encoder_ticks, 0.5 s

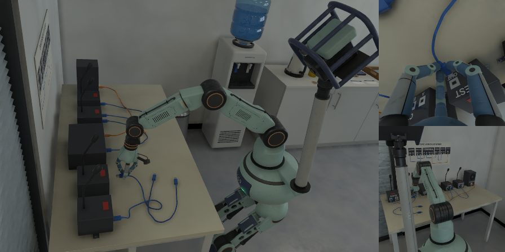R joints 7 44 70 5 48 -28, 622 -67 805, 13 3 -99, 94 31 13, 11, tips 0 -12 145, 15 10 147, -11 2 144. Torso joints 190. Base. Camera 833 1036 1821, -34 -77 -54, -94 31 14
2125,2550,2847,2102,2596,1730,11,0,-12,145,15,10,147,-11,2,144,190,0,0,2048

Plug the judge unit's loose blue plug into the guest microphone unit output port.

2142,2608,2738,2114,2653,1665,0,0,-4,141,0,0,139,-1,1,140,190,0,0,2048
